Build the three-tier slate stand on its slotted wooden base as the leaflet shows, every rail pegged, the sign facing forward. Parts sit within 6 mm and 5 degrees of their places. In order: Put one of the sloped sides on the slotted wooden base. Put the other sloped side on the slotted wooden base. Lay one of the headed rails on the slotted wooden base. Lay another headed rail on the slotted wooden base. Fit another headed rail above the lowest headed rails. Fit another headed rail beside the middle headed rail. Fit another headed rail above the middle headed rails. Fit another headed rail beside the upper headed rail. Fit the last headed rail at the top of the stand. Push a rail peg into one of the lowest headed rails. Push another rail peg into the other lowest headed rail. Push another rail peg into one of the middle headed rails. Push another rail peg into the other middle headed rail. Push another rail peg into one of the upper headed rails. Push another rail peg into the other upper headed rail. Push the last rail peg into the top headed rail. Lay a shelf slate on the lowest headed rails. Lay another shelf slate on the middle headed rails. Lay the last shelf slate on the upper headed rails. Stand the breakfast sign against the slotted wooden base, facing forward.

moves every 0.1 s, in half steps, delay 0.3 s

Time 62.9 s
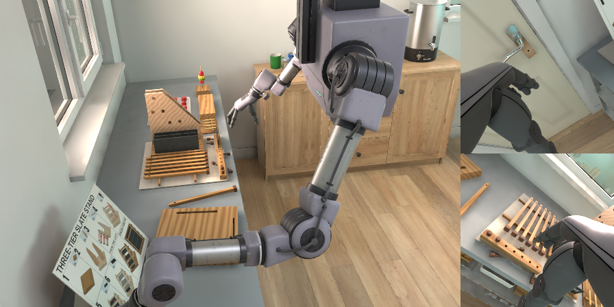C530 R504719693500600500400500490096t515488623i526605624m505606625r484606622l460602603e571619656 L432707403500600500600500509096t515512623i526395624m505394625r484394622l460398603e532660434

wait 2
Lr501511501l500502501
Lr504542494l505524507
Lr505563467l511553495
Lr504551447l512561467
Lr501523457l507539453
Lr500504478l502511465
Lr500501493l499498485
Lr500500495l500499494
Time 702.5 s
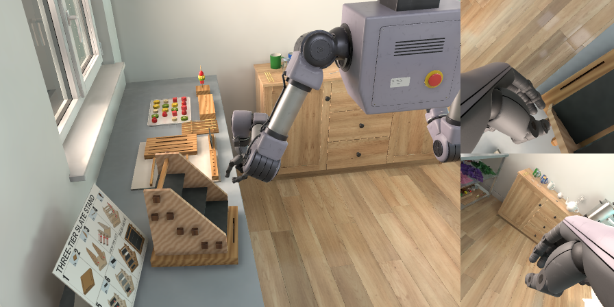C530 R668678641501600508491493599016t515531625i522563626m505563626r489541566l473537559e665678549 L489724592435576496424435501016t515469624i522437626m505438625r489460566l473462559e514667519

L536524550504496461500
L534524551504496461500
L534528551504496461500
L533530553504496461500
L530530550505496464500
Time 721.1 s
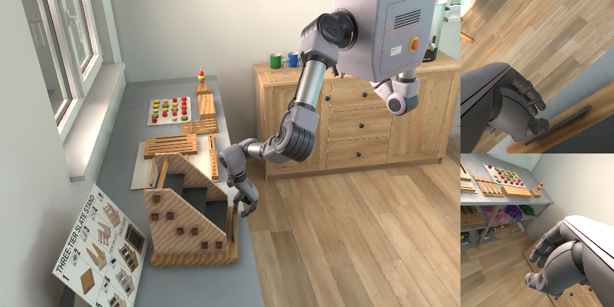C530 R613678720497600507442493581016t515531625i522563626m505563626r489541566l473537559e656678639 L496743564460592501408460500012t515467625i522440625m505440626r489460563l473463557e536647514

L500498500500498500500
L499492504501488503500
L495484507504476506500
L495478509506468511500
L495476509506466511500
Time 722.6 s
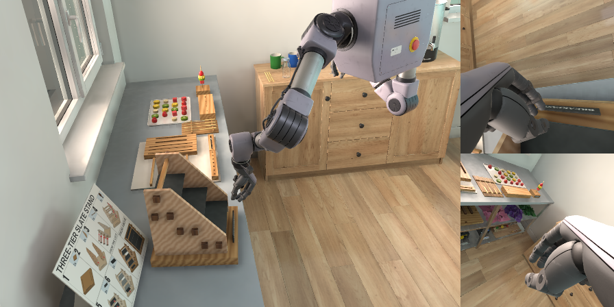C530 R613678720497600507442493581016t515531625i522563626m505563626r489541566l473537559e656678639 L493730568448584484433449446013t515467624i522440625m505440626r489460566l473463559e530631505

L491476512506464511500
L491476512506462513500
L492476510508464514500
L494476510508464514500
L492476510506464511500
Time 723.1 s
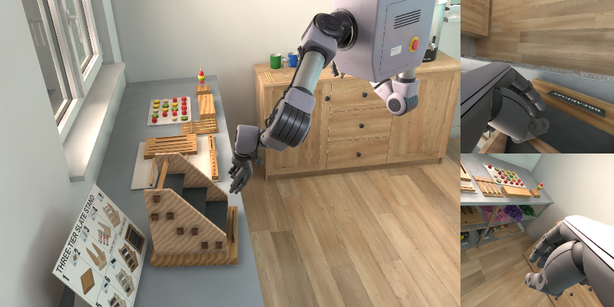C530 R613678720497600507442493581016t515531625i522563626m505563626r489541566l473537559e656678639 L492724570447580471461447425013t515467624i522440625m505440626r489460566l473463559e532630504

L491476512506462511500
L489476511506464513500
L492476510506464513500
L492474510508464512500
L489474511508464512500
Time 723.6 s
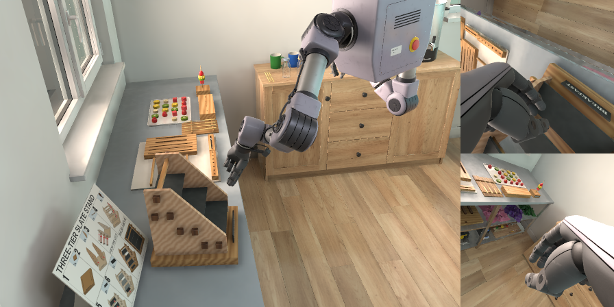C530 R613678720497600507442493581016t515531625i522563626m505563626r489541566l473537559e656678639 L489716573452576457498450413013t515467624i522440625m505440626r489460566l473463559e537635504

L489476511506464513500
L491476512506464513500
L492474510506462513500
L490474509506462513500
L489474511506464511500
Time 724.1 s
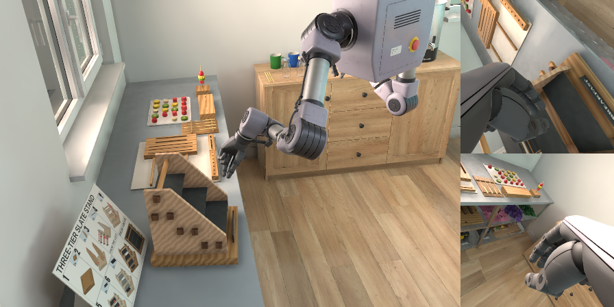C530 R613678720497600507442493581016t515531625i522563626m505563626r489541566l473537559e656678638 L487710575459575448529457415013t515467624i522440625m505440626r489460566l473463559e544644508

L490476509506466511500
L490474509506464513500
L492476510506462513500
L490474509506464511500
L488474508506464511500
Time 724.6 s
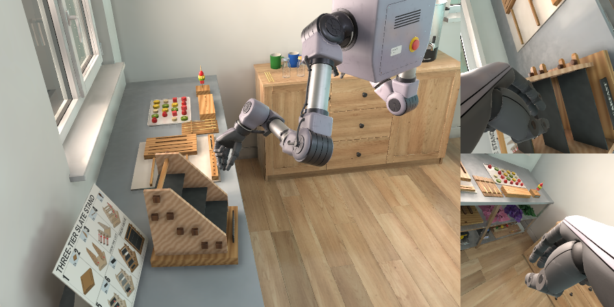C530 R613678720497600507442493581016t515531625i522563626m505563626r489541566l473537559e656678638 L485703578471575440563468429013t515467624i522440625m505440626r489460566l473463559e550656517

L490474509506464513500
L490476509506462513500
L490476509506462513500
L488474508506464511500
L491478507505468510500
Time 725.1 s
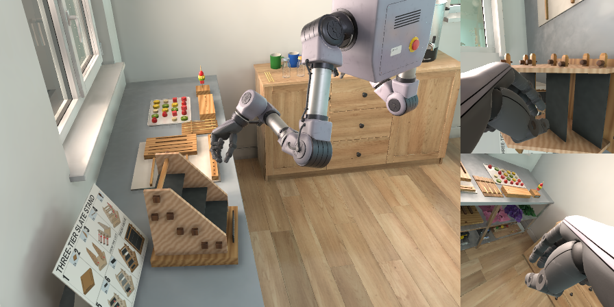C530 R613678720497600507442493581016t515531625i522563626m505563626r489541566l473537559e656678638 L483696580484576437586480453013t515467624i522440625m505440626r489460566l473463559e552665530

L492480505503474508500
L496490505502486505500
L499496502501494503500
hold
L500500500
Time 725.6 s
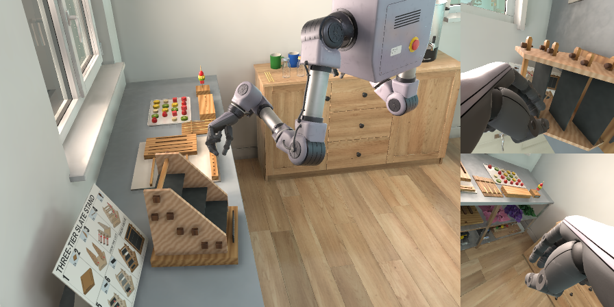C530 R613678720497600507442493581016t515531625i522563626m505563626r489541566l473537559e656678638 L481690582496579438598490481013t515467624i522440625m505440626r489460566l473463559e549671542

Rt500499500i500501500m500501500 L500498500t500501500i500498500m500498500
Rt500495500i500504500m500504500 L513492499t500505500i501495500m500494500
Rt500492500i501508500m500508500 L528486500t500508500i501491500m500491500
Rt500490500i501510500m500510500 L537484499t500511500i501489500m500490500
Rt500489500i501511500m500511500 L537482499t500511500i501489500m500489500
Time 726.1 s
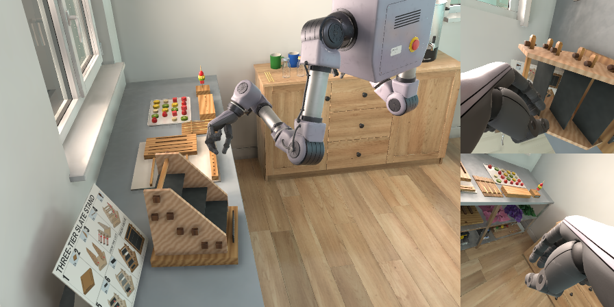C530 R613678720497600507442493581017t515531625i522563626m505563626r489541566l473537559e656678639 L481689582497579439598492484014t515468624i522439625m505439626r489460566l473463559e549671543

Rt500489500i501511500m500511500 L537482499t500512500i501489500m500489500
Rt500488500i501511500m500511500 L537482499t500512500i501489500m500489500
L537482499t500509500i501491500m500491500
L530484499
L517492500i500498500
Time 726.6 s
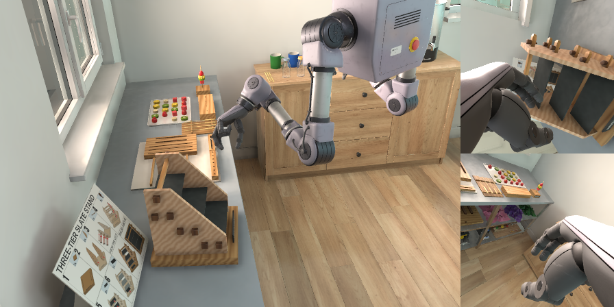C530 R613678720497600507442493581048t515516625i523578626m505579626r489541566l473537559e656678639 L491685582497579439598492484046t515483624i523423625m505422626r489460566l473463559e558673546

Lt500501500
L500500500
hold
hold
hold
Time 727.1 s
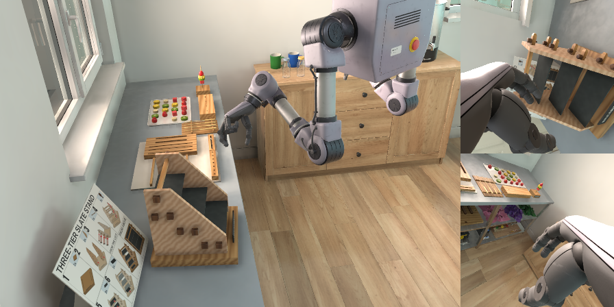C530 R613678720497600507442493581060t515509625i524584626m505584626r489541566l473537559e656678639 L496682582497579439598492484060t515490624i524416625m505415626r489460566l473463559e566675550

hold
hold
hold
hold
hold
